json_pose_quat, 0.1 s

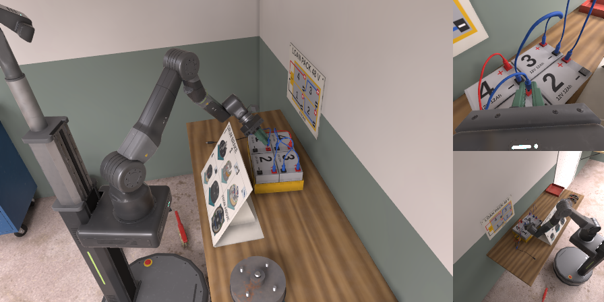R 571 365 144, 66 -39 -65, -50 -87 2, 12. Base. Camera 525 -834 1013, -9 79 -61, 100 7 -6
{"arm": {"position": [0.571, 0.365, 0.144], "rotation": [0.116, 0.878, -0.230, 0.405], "gripper": 0.012}, "base": [0.000, 0.000, 0.000]}

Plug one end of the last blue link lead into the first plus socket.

{"arm": {"position": [0.571, 0.365, 0.141], "rotation": [0.115, 0.878, -0.229, 0.404], "gripper": 0.000}}
